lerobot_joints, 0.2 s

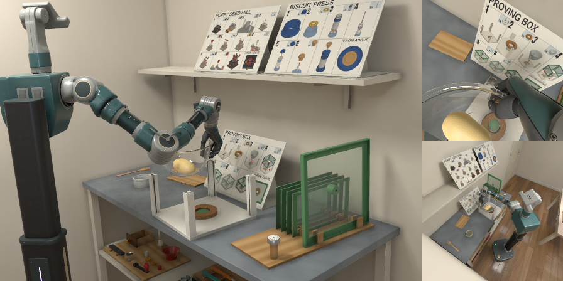R joints -14 49 44 93 57 -102 26, 326 -537 230, -22 51 -84, 64 -57 -51, 0, tips 16 49 121, 21 63 126, 3 62 126, -13 58 123, -28 57 109. Torso joints 907. Base. Camera -1455 -797 710, 97 12 -23, 11 -99 -5
{"j1.pos": -13.7, "j2.pos": 49.3, "j3.pos": 44.0, "j4.pos": 93.4, "j5.pos": 57.1, "j6.pos": -102.1, "j7.pos": 25.5, "grip.pos": 0, "thumb_x.pos": 15.8, "thumb_y.pos": 48.8, "thumb_z.pos": 121.1, "index_x.pos": 21.2, "index_y.pos": 63.0, "index_z.pos": 125.9, "middle_x.pos": 3.1, "middle_y.pos": 62.2, "middle_z.pos": 126.1, "ring_x.pos": -13.2, "ring_y.pos": 58.3, "ring_z.pos": 122.5, "little_x.pos": -27.8, "little_y.pos": 56.6, "little_z.pos": 109.2, "t1.pos": 907.4, "forward.pos": 0.0, "left.pos": 0.0, "turn_left.pos": 0.0}

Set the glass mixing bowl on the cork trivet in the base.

{"j1.pos": -16.5, "j2.pos": 50.6, "j3.pos": 48.8, "j4.pos": 87.3, "j5.pos": 58.8, "j6.pos": -103.6, "j7.pos": 19.3, "grip.pos": 0, "thumb_x.pos": 17.9, "thumb_y.pos": 67.0, "thumb_z.pos": 111.9, "index_x.pos": 19.9, "index_y.pos": 39.3, "index_z.pos": 116.1, "middle_x.pos": 4.4, "middle_y.pos": 46.5, "middle_z.pos": 118.5, "ring_x.pos": -11.7, "ring_y.pos": 48.8, "ring_z.pos": 118.5, "little_x.pos": -27.8, "little_y.pos": 56.6, "little_z.pos": 109.2, "t1.pos": 908.3, "forward.pos": 0.0, "left.pos": 0.1, "turn_left.pos": 0.0}
